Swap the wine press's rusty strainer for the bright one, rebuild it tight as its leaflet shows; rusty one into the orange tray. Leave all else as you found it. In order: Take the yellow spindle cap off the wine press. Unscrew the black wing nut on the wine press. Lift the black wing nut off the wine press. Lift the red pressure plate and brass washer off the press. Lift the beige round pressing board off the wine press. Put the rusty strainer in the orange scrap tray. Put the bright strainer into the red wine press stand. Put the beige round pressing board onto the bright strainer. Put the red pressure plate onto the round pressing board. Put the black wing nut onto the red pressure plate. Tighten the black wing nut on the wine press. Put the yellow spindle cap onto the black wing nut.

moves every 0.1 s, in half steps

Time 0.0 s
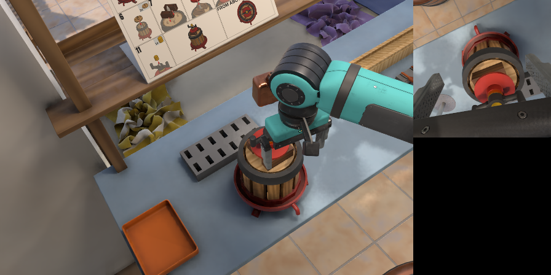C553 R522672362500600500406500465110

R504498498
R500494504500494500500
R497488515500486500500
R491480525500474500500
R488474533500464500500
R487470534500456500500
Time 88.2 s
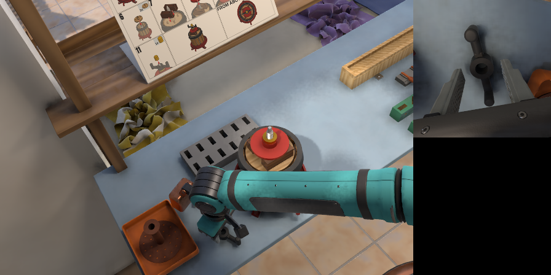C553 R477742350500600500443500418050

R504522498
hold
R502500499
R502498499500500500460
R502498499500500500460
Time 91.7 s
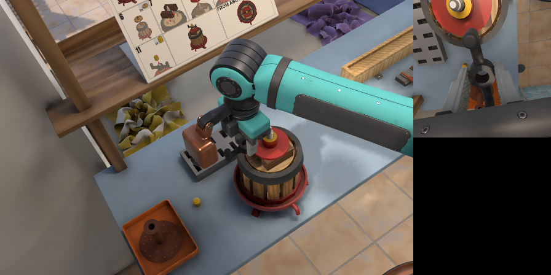C553 R497674371499600500557501418031

R567446562500456500500
R571460564500458500500
R562492557501464497500
R549520544501472497500
R528536526502480499500
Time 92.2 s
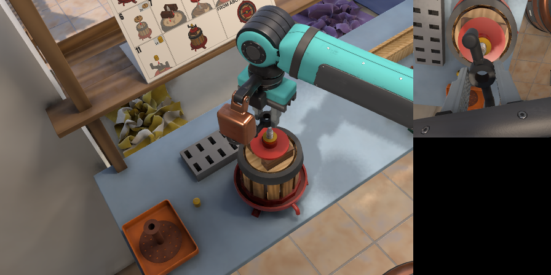C553 R510668384500600500579500439031

R516532512500488500500
R508516502
R504506500500498500500
hold
hold
hold
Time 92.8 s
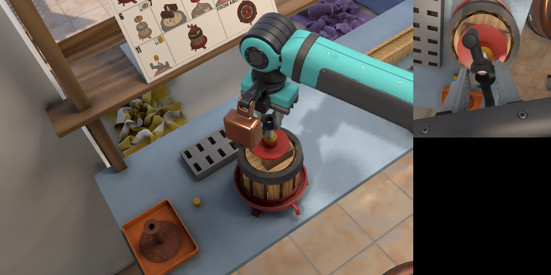C553 R511673386500600500582500443031

R504504498
R504512498
R504522498
R502526499
R502526499
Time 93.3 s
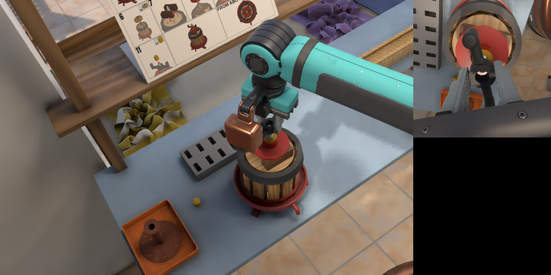C553 R511677386500600500582500443031

R502522499
hold
R504504498500506500500
R502498499500544500500
R502498499500590500500
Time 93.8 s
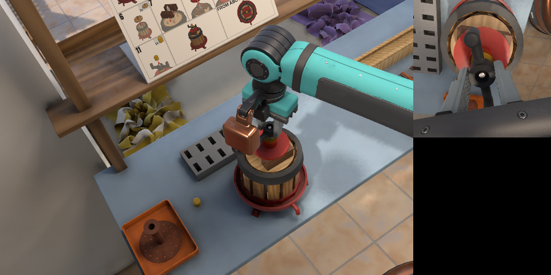C553 R512680386500600500574500433032

R502498499500624500500
R502498499500636500500
R502498499500636500500
R502498499500638500500
R501498497500638500500
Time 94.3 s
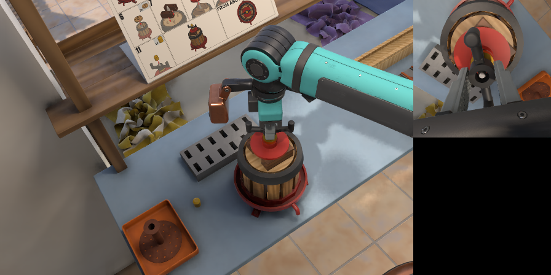C553 R512680386500600500494500400031

R501498497500638500500
R501498497500638500500
R501498497500638500500
R501498497500638500500
R501498497500630500500
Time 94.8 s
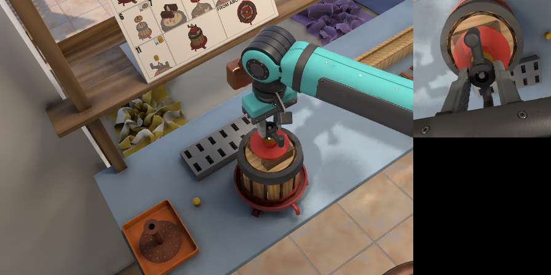C553 R512680386500600500407500463031

R501498497500592500500
R501500497500548500519
hold
hold
hold
R504494500
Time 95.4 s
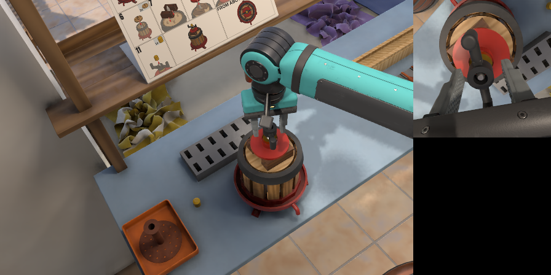C553 R511681385500600500400500492050

R504484498
R502472499
R502458499
R498454501
R486460508
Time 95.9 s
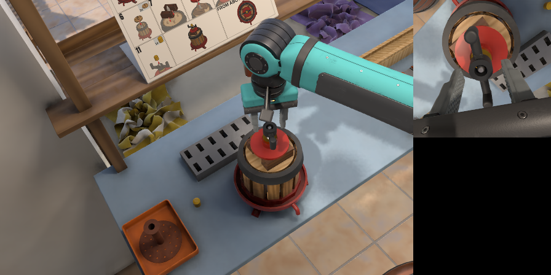C553 R511675386500600500400500492050

R467472515500500500460
R450490522500500500460
R442502527500500500464
R449512523
R462516518
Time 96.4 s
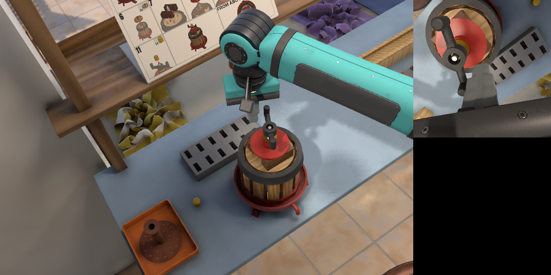C553 R503672390500600500400500492000

R480514509
hold
hold
hold
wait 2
R513498516
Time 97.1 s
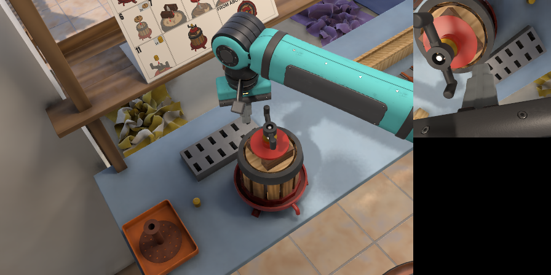C553 R498675391500600500400500492000

R524498532
R550498551
R575498551
R604498529
R621498497
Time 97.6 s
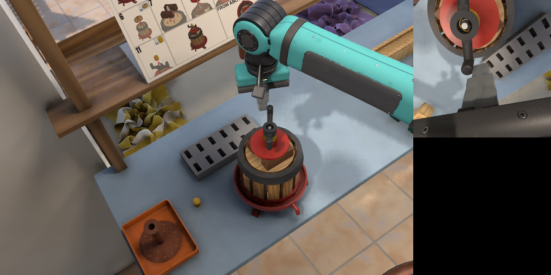C553 R511675400500600500400500492000

R617498451
R595498415
R553498386
R510498374
R459498384
